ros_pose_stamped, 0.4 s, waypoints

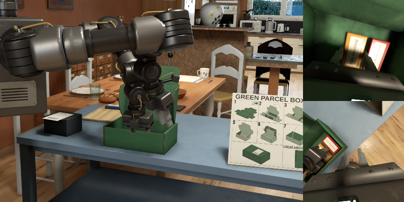R 543 -118 940, 41 11 -91, 25 -97 0, 26. L 523 64 819, 18 18 -97, 71 -70 0, 55. Base. Camera -59 -1321 1314, 40 89 -22, 91 -41 2
right_pose: {position: {x: 0.5426, y: -0.1183, z: 0.9401}, orientation: {x: -0.969, y: -0.122, z: -0.213, w: 0.029}}
right_gripper: {position: 0.0258}
left_pose: {position: {x: 0.5227, y: 0.0644, z: 0.8186}, orientation: {x: -0.914, y: -0.384, z: -0.119, w: 0.050}}
left_gripper: {position: 0.0551}
base: {forward: 0.0000, left: 0.0000, turn_left: 0.000}

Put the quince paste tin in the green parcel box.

right_pose: {position: {x: 0.5430, y: -0.1183, z: 0.9397}, orientation: {x: -0.969, y: -0.122, z: -0.213, w: 0.029}}
left_pose: {position: {x: 0.5229, y: 0.0643, z: 0.8174}, orientation: {x: -0.914, y: -0.383, z: -0.119, w: 0.051}}
left_gripper: {position: 0.0701}
base: {forward: 0.0001, left: 0.0000, turn_left: 0.000}
